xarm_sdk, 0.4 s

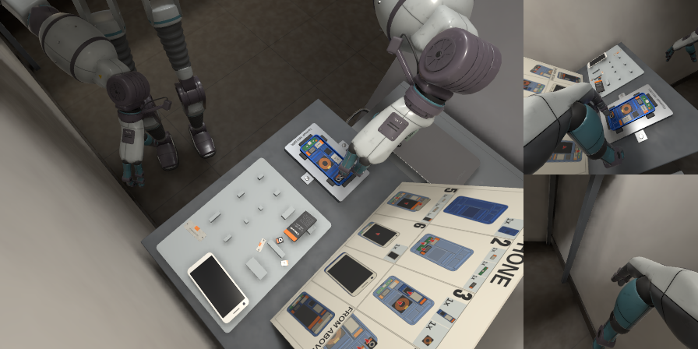R 337 -121 573, 0 1 -100, 82 -57 0, 119, tips 21 -14 152, 30 130 154, 6 130 154. L 661 356 899, -6 11 -99, -42 90 13, 49, tips 22 -10 153, 21 -104 154, 9 -54 92. Base. Camera 832 25 1482, -33 19 -93, 38 92 5
right.set_servo_cartesian([337.2, -121.4, 572.8, -179.8, -0.4, 55.4])
right.set_gripper_position(850)
right.move_thumb(21.3, -13.6, 151.9)
right.move_index(29.9, 129.6, 153.6)
right.move_middle(5.8, 130.3, 154.5)
left.set_servo_cartesian([661.3, 355.9, 898.6, 172.8, -0.3, -155.1])
left.set_gripper_position(351)
left.move_thumb(21.9, -9.7, 152.7)
left.move_index(21.4, -104.4, 153.9)
left.move_middle(8.7, -54.1, 92.4)
base.move(0.0, 0.0, 0.0)

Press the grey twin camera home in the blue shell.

right.set_servo_cartesian([337.2, -121.3, 572.6, -179.8, -0.4, 55.4])
right.move_thumb(21.2, -13.5, 151.9)
right.move_index(30.0, 129.5, 153.6)
right.move_middle(5.7, 130.2, 154.5)
left.set_servo_cartesian([660.8, 358.9, 898.6, 172.8, -0.4, -155.1])
left.set_gripper_position(379)
left.move_thumb(21.9, -7.7, 153.7)
left.move_index(21.3, -108.4, 154.2)
left.move_middle(8.7, -54.3, 92.1)
base.move(0.1, -0.1, 0.0)
